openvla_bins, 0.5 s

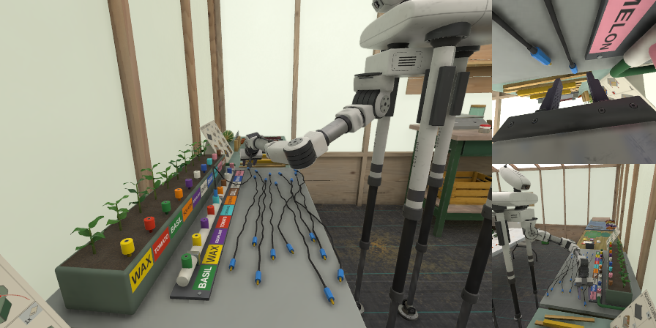R 18 -3 1329, -8 49 87, -99 6 -12, 46. Base. Camera 413, -2 -96 -28

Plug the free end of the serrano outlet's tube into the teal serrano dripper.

125 142 136 129 127 125 59 128 128 128
